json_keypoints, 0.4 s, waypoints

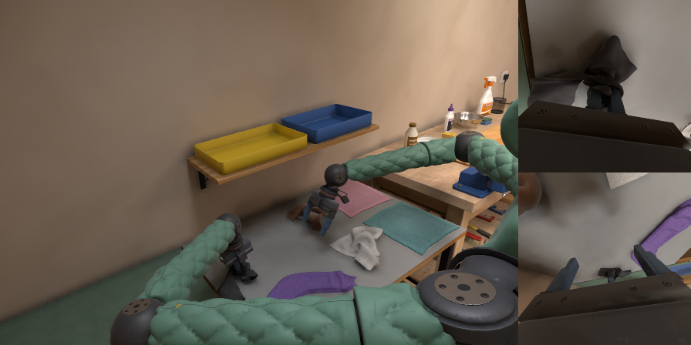R 740 -72 104, 5 50 -87, -100 9 0, 100. L 787 232 22, 0 -16 -99, 4 -99 16, 10. Camera -49 678 856, 75 -50 -43, -57 -82 -6
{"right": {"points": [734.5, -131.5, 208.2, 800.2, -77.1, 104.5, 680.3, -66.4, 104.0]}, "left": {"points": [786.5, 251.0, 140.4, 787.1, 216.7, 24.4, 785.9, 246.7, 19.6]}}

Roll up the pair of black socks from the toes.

{"right": {"points": [734.6, -131.7, 208.0, 800.3, -77.4, 104.4, 680.5, -66.5, 103.9]}, "left": {"points": [787.5, 245.1, 143.1, 785.9, 211.2, 27.3, 790.5, 237.0, 22.7]}}
